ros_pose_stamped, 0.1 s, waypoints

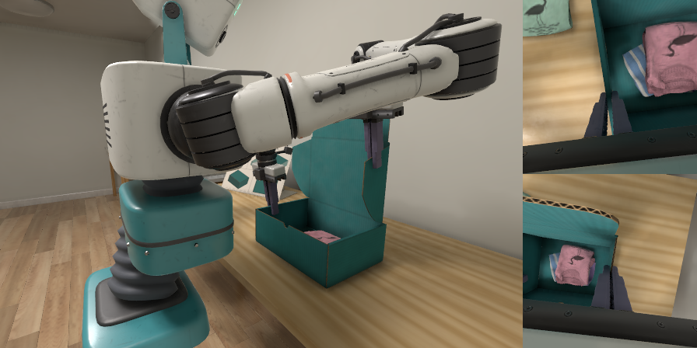R 524 -134 295, 19 1 -98, 4 -100 0, 3. L 412 165 100, 16 1 -99, 3 -100 0, 9. Base. Camera -89 -558 405, 52 83 -20, 85 -53 0
right_pose: {position: {x: 0.5240, y: -0.1344, z: 0.2953}, orientation: {x: -0.995, y: -0.019, z: -0.096, w: 0.001}}
right_gripper: {position: 0.0025}
left_pose: {position: {x: 0.4121, y: 0.1646, z: 0.0998}, orientation: {x: -0.997, y: -0.014, z: -0.078, w: 0.002}}
left_gripper: {position: 0.0091}
base: {forward: 0.0000, left: 0.0000, turn_left: 0.000}

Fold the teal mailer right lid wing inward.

right_pose: {position: {x: 0.5236, y: -0.1235, z: 0.2953}, orientation: {x: -0.993, y: 0.069, z: -0.096, w: -0.008}}
right_gripper: {position: 0.0042}
left_pose: {position: {x: 0.4125, y: 0.1639, z: 0.0999}, orientation: {x: -0.997, y: -0.017, z: -0.078, w: 0.002}}
left_gripper: {position: 0.0066}
